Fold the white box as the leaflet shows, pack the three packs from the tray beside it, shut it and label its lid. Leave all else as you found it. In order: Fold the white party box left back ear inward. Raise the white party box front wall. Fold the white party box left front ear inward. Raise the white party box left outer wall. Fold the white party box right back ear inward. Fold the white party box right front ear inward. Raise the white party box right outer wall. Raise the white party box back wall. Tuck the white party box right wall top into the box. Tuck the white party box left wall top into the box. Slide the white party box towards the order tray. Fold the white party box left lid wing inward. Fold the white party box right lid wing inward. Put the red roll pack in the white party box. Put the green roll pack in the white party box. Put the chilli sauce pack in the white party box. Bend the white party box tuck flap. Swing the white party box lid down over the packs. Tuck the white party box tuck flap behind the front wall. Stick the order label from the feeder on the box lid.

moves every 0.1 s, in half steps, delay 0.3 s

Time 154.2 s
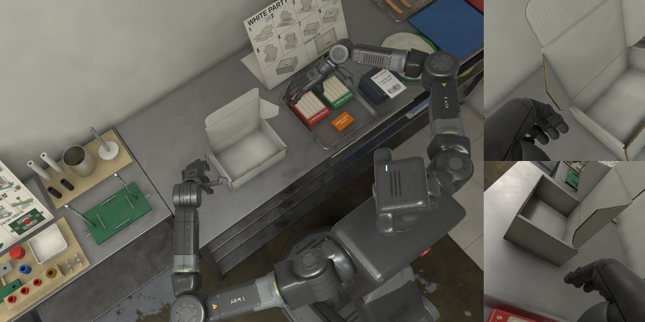C566 R543832457496600502409497459096t515486622i521604625m504608625r487608621l472605602e635768436 L456818372524597508524502403064t515493624i521414625m504414626r488414621l472411609e457785269

R525568520 L496496499501500499500
R518546510500498500500
L506498500
R501498499
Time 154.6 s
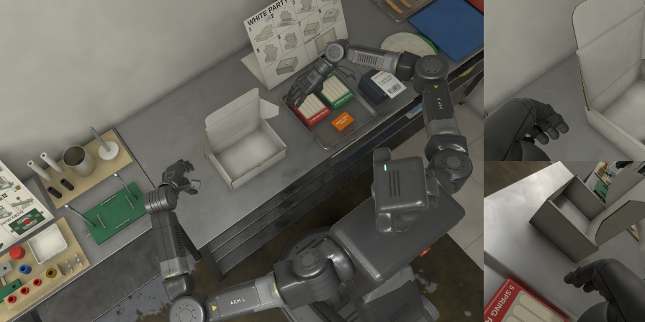C566 R546841461495600507419501442096t515486622i521604625m504608625r487608621l472605602e630773436 L446815371533594512524504403064t515493624i521414625m504414626r488414621l472411609e457784268

hold
L501498499
hold
R504498499
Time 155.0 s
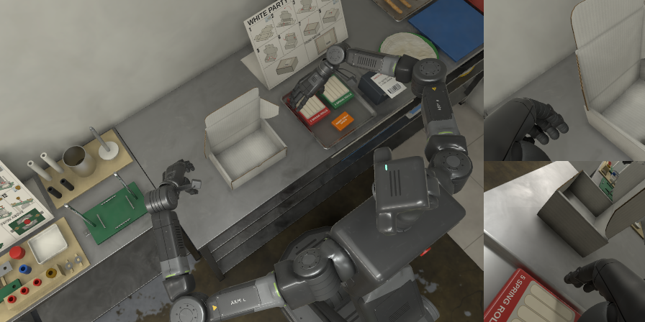C566 R547845462495600507419500441096t515486622i521604625m504608625r487609621l472605602e629776436 L446815371532594512524504403064t515493624i521414625m504414626r488414621l472411609e457784268

R507496499
hold
hold
hold
R501524501
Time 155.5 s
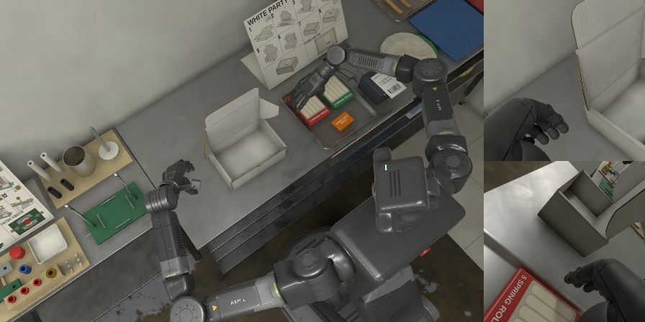C566 R548845462495600507419500442096t515486622i521604625m504608625r487609621l472605602e630776436 L446815371532594511524503403064t515493624i521414625m504414626r488414621l472411609e457784268

R503546503
R504550501
R503534500
R501516499
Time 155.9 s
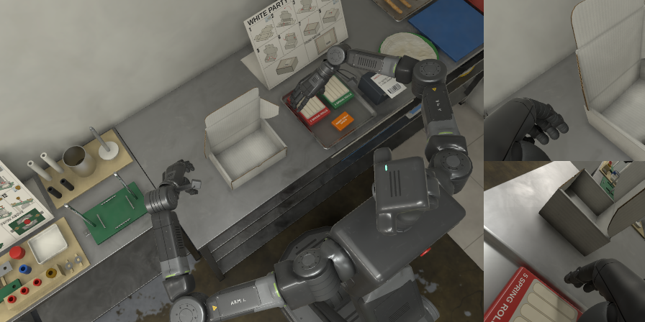C566 R548849462495600507419500441096t515486622i521604625m504608625r487609621l472605602e629779435 L446815371532594511524504403064t515493624i521414625m504414626r488414621l472411609e457784268

hold
hold
hold
Rt502506502i500501500m500495501r500497501
